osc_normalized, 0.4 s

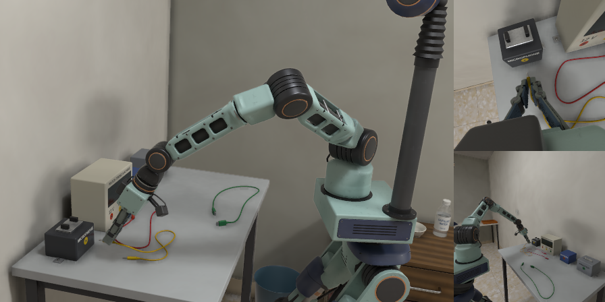R 691 136 67, 48 -12 -87, -25 -97 0, 8. Base. Camera 451 1368 727, -4 -95 -31, -100 3 6

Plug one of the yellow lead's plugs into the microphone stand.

[0.064, -0.021, -0.041, 0.000, 0.000, 0.000, 1.00, 0.000, 0.000, 0.000]
